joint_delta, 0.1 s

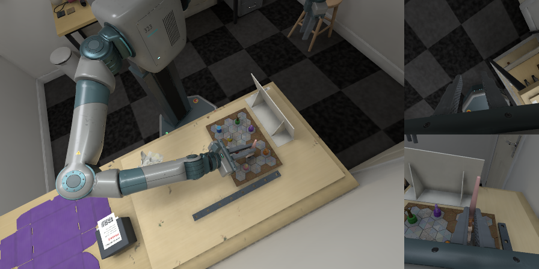R joints 78 56 -99 108 -68 14 141, 647 -125 979, 40 80 -45, 90 -44 0, 12. L joints 110 76 -118 102 93 -80 65, 519 538 977, 1 -1 -100, 64 -77 1, 42. Torso joints 742. Base. Camera 720 -365 1700, -34 22 -91, 77 63 -14

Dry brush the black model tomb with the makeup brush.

R502508493511494493504489 B500500500
